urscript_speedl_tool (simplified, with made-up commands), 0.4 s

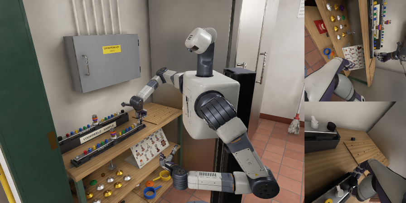R -121 611 1252, 0 100 -1, 17 1 99, 28, tips 15 25 124, 23 68 126, 7 69 125, -10 41 65, -22 39 59. L 62 609 859, 23 -26 94, 66 -66 -34, 96, tips 15 12 123, 21 -106 124, 4 -106 125, -13 -107 122, -28 -104 102. Base. Camera 662, -2 34 94, 100 4 0

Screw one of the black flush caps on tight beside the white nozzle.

right: speedl(in_tool([-0.001, 0.000, 0.002, 0.00, -0.02, -2.07]), a=5)
right: rq_move(182)
right: set_thumb([0.000, 0.000, 0.000])
right: set_index([0.000, 0.000, 0.000])
right: set_middle([0.000, 0.000, 0.000])
right: set_ring([0.000, 0.000, 0.000])
right: set_little([0.000, 0.000, 0.000])
left: speedl(in_tool([0.000, 0.000, 0.000, 0.00, 0.00, 0.00]), a=5)
left: rq_move(0)
left: set_thumb([0.000, 0.000, 0.000])
left: set_index([0.000, 0.000, 0.000])
left: set_middle([0.000, 0.000, 0.000])
left: set_ring([0.000, 0.000, 0.000])
left: set_little([0.000, 0.000, 0.000])
set_base([0.000, 0.000, 0.000])
